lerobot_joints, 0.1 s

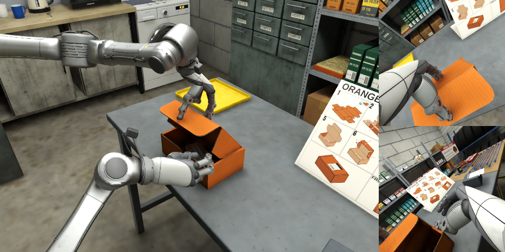R joints 7 25 -22 118 -24 -57 127, 652 -259 161, 81 47 -35, 51 -86 0, 20, tips 16 32 134, 25 69 135, 7 69 136, -11 43 71. L joints 80 7 -57 62 54 -95 75, 720 -110 190, -33 -6 -94, -92 -19 33, 91, tips 10 3 134, 26 -104 136, 7 -104 136, -11 -43 71. Torso joints 726. Base. Camera 352 -799 667, 38 75 -55, 89 -46 -3
{"right_j1.pos": 7.3, "right_j2.pos": 25.3, "right_j3.pos": -22.3, "right_j4.pos": 118.4, "right_j5.pos": -23.6, "right_j6.pos": -57.5, "right_j7.pos": 126.5, "right_grip.pos": 19, "right_thumb_x.pos": 15.5, "right_thumb_y.pos": 32.2, "right_thumb_z.pos": 134.2, "right_index_x.pos": 25.4, "right_index_y.pos": 68.6, "right_index_z.pos": 135.0, "right_middle_x.pos": 6.8, "right_middle_y.pos": 68.5, "right_middle_z.pos": 135.6, "right_ring_x.pos": -10.9, "right_ring_y.pos": 43.4, "right_ring_z.pos": 70.8, "left_j1.pos": 80.3, "left_j2.pos": 7.2, "left_j3.pos": -57.2, "left_j4.pos": 62.1, "left_j5.pos": 53.8, "left_j6.pos": -94.7, "left_j7.pos": 75.0, "left_grip.pos": 87, "left_thumb_x.pos": 9.8, "left_thumb_y.pos": 2.8, "left_thumb_z.pos": 134.0, "left_index_x.pos": 25.6, "left_index_y.pos": -104.2, "left_index_z.pos": 135.6, "left_middle_x.pos": 7.1, "left_middle_y.pos": -104.1, "left_middle_z.pos": 135.8, "left_ring_x.pos": -10.8, "left_ring_y.pos": -43.1, "left_ring_z.pos": 71.2, "t1.pos": 726.4, "forward.pos": 0.0, "left.pos": 0.0, "turn_left.pos": 0.0}

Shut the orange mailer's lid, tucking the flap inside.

{"right_j1.pos": 7.3, "right_j2.pos": 25.3, "right_j3.pos": -22.3, "right_j4.pos": 118.4, "right_j5.pos": -23.6, "right_j6.pos": -57.5, "right_j7.pos": 126.5, "right_grip.pos": 19, "right_thumb_x.pos": 15.3, "right_thumb_y.pos": 31.9, "right_thumb_z.pos": 134.1, "right_index_x.pos": 25.4, "right_index_y.pos": 68.5, "right_index_z.pos": 135.0, "right_middle_x.pos": 6.8, "right_middle_y.pos": 68.7, "right_middle_z.pos": 135.6, "right_ring_x.pos": -10.9, "right_ring_y.pos": 43.1, "right_ring_z.pos": 70.7, "left_j1.pos": 79.6, "left_j2.pos": 7.6, "left_j3.pos": -57.8, "left_j4.pos": 64.1, "left_j5.pos": 52.2, "left_j6.pos": -94.5, "left_j7.pos": 76.5, "left_grip.pos": 85, "left_thumb_x.pos": 10.3, "left_thumb_y.pos": 1.0, "left_thumb_z.pos": 133.9, "left_index_x.pos": 25.6, "left_index_y.pos": -101.2, "left_index_z.pos": 135.6, "left_middle_x.pos": 7.1, "left_middle_y.pos": -101.6, "left_middle_z.pos": 135.7, "left_ring_x.pos": -10.9, "left_ring_y.pos": -43.1, "left_ring_z.pos": 71.2, "t1.pos": 726.3, "forward.pos": 0.0, "left.pos": 0.0, "turn_left.pos": 0.0}
